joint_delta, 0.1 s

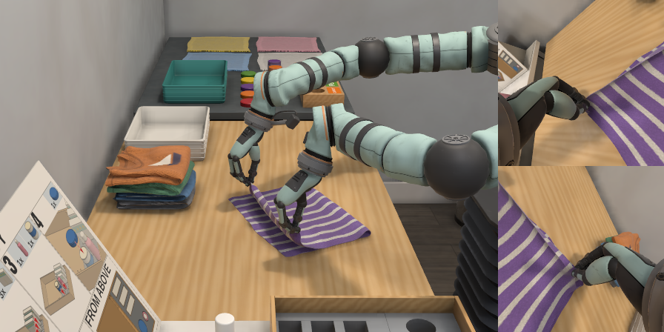R joints 90 33 -72 57 98 -73 39, 670 -79 60, -19 -9 -98, 88 42 -21, 0, tips 16 40 103, 17 48 106, 4 43 104. L joints 85 46 -72 92 93 -106 128, 582 134 61, -18 -10 -98, -85 -48 21, 0, tips 14 -42 101, 18 -45 105, 5 -42 103. Torso joints 189. Base. Camera 665 1244 662, 0 -92 -40, -100 -1 0

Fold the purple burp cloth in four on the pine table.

R493470500450495509478500t501527482i499477487m500492495 L486487498472490514496500t504477485i498522488m499507496 B500500500
